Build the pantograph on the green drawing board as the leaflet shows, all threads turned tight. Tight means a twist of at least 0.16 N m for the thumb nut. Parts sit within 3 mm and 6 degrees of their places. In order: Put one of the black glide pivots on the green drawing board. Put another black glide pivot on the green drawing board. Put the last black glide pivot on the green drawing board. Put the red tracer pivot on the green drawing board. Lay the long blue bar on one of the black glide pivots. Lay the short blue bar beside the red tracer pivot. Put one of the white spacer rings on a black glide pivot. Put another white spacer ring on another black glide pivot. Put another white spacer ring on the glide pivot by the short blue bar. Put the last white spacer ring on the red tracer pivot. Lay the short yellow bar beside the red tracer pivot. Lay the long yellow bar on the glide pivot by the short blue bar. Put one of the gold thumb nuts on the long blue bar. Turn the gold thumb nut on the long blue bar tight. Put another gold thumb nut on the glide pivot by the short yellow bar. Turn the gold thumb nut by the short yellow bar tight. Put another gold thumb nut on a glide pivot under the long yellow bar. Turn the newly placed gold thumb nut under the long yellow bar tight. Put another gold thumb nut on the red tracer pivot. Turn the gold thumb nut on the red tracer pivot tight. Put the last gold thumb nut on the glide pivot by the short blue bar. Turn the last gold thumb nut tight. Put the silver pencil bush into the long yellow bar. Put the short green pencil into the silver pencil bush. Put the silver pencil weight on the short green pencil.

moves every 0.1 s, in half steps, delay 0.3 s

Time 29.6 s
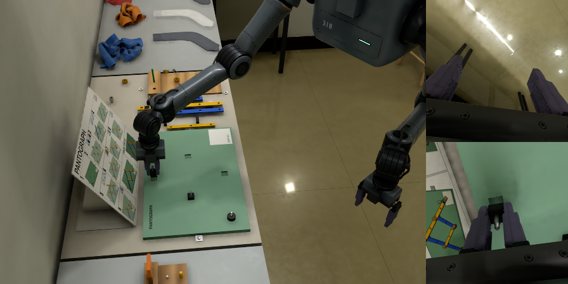C543 R449794531500600500600500510021e518714582 L620776471500600500565500424094e674727543

R498518500
R498514498
R500512500
hold
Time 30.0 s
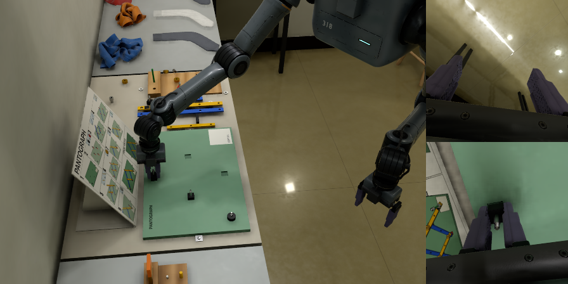C543 R449799531500600500600500510021e516712581 L620776471500600500565500424094e674727543

hold
R502502500500500500511
hold
hold
hold
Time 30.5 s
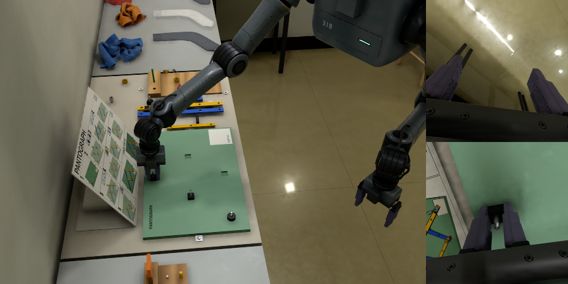C543 R448801531500600500600500510021e515711580 L620776471500600500565500424094e674727543

R500496500
R498474502
R497452510500506500500
R495452543500522500500
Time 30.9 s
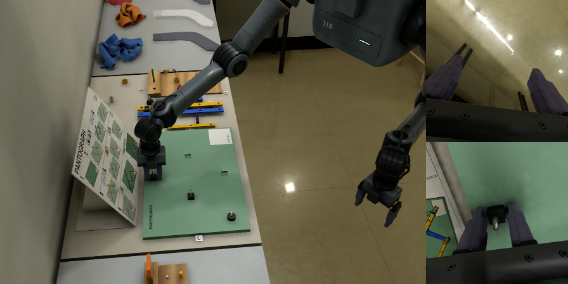C543 R449801531500600500600500510032e515711580 L620776471500600500565500424094e674727543

R492462580500538498500
R488478602500550498500
R485492607500554500500
R487500606500554500500
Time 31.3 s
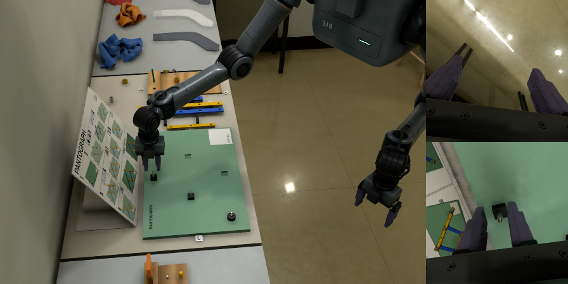C543 R448792537500600500600500498032e520716585 L620776471500600500565500424094e674727543

R487502608502554500500
R487502608502554500500
R485500607500554500500
R485500607500554500500
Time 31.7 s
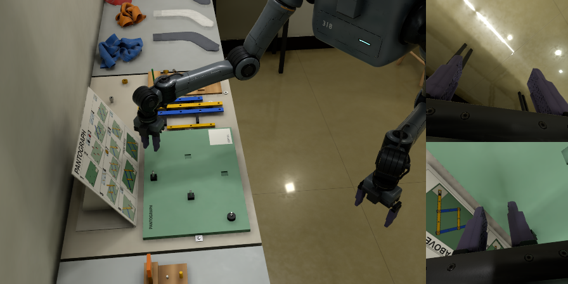C543 R444790561500600499591500458032e526723594 L620776471500600500565500424094e674727543

R487500606502554500500
R486500604502552500500
R485500607500552500500
R487500606500554500500
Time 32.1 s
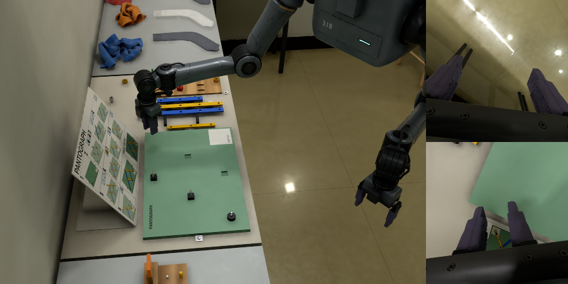C543 R441790585500600500566500425032e529726602 L620776471500600500565500424094e674727543

R487500606502554500500
R485500607502552500500
R484500605500552500500
R486498602500552500500
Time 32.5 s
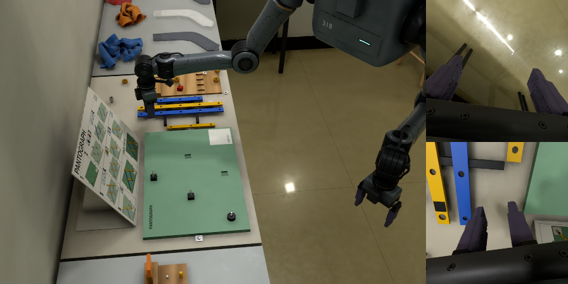C543 R438790609500600500530500404032e529726608 L620776471500600500565500424094e674727543

R488498596502550500500
R489500578502540500500
R493500555500528500500
R495500529500514500500
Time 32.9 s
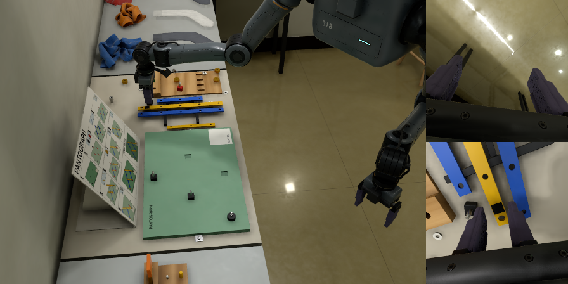C543 R435790632500600500489500401032e524723615 L620776471500600500565500424094e674727543

hold
hold
hold
hold
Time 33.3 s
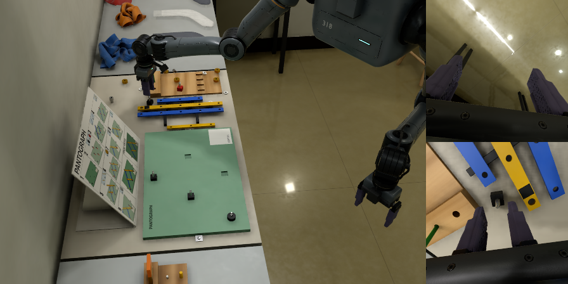C543 R433790643501600500472500404032e519719620 L620776471500600500565500424094e674727543

R500520500500502502500
R500540500
R502548498500502500500
R500544500
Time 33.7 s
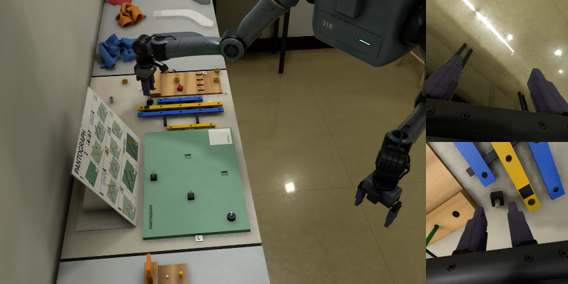C543 R433790643500600500472500404032e519719620 L620776471500600500565500424094e674727543

R498536500
R498524500
R500512500
hold
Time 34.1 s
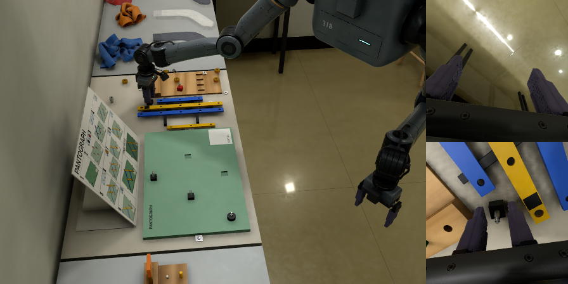C543 R433801642500600500471500404032e517718620 L620776471500600500565500424094e674727543

hold
R500500500500500500468
hold
hold
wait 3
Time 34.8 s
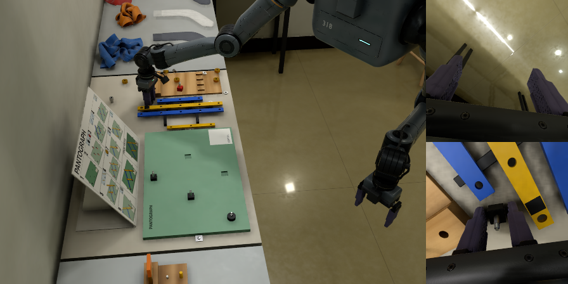C543 R433803642500600500471500404032e515716620 L620776471500600500565500424094e674727543

R500496500
R500474500
R503454496
R515454472500496500500
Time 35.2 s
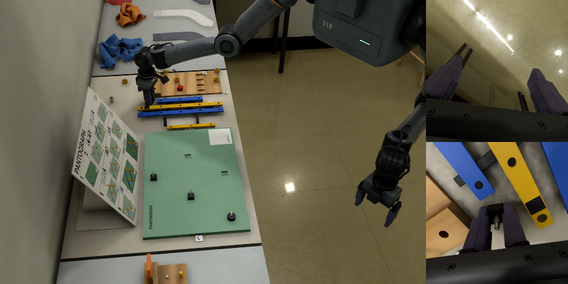C543 R433803642500600500471500404021e515716620 L620776471500600500565500424094e674727543

R529464444500492500500
R543482420500490498500
R547496410500488498500
R549502407500488500500
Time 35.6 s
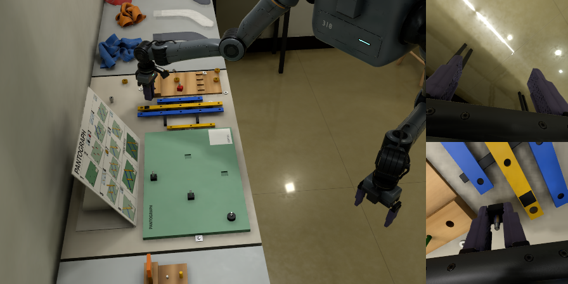C543 R434795640499600500472500404021e521721618 L620776471500600500565500424094e674727543

R549502407500488500500
R549502405500486498500
R547500406500486498500
R547500408500488500500
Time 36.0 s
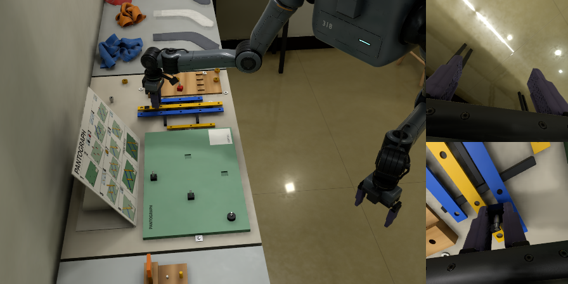C543 R444792621499600500480500402021e534729611 L620776471500600500565500424094e674727543

R549500407498488500500
R549502407498488498500
R547502408500488498500
R547500408500486500500
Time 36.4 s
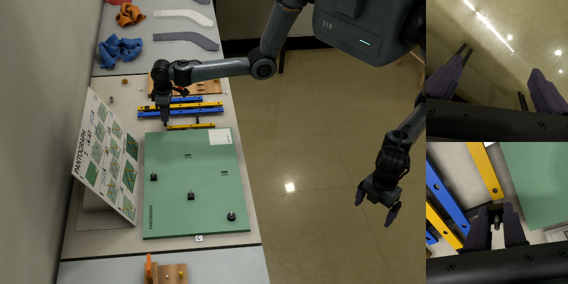C543 R455792600500600501490501401021e545732607 L620776471500600500565500424094e674727543

R549500407500486500500
R547500410498488500500
R542500418498490500500
R532506436500492500500
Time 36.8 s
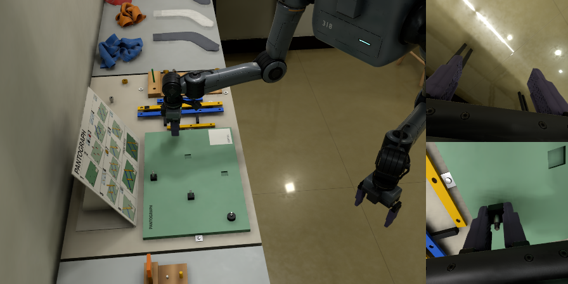C543 R466792579500600501500501400021e553734605 L620776471500600500565500424094e674727543

R521512459500494498500
R510508481
R503502492
hold
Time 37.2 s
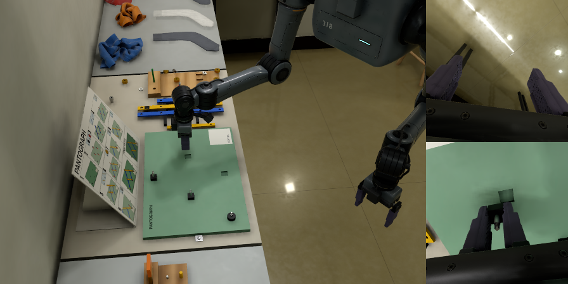C543 R476793562499600501508501400021e556734604 L620776471500600500565500424094e674727543

hold
hold
R500516502500498500500
R500530500
R502528500
